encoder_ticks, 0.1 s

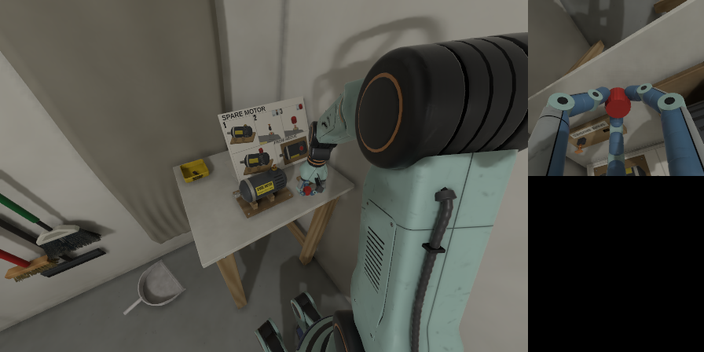R joints 32 7 113 8 47 -65, 352 -223 51, 4 -3 -100, 88 47 3, 22, tips 0 -17 146, 17 10 146, -17 11 146. Torso joints 153. Base. Head -32 43. Camera 53 166 559, 62 -39 -68, -53 -85 0
2415,2132,3332,2141,2588,1312,22,0,-17,146,17,10,146,-17,11,146,153,0,0,2048,1683,2537

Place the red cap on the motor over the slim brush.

2400,2055,3368,2146,2542,1327,23,0,13,126,-19,-11,115,19,-11,115,153,0,0,2048,1683,2537
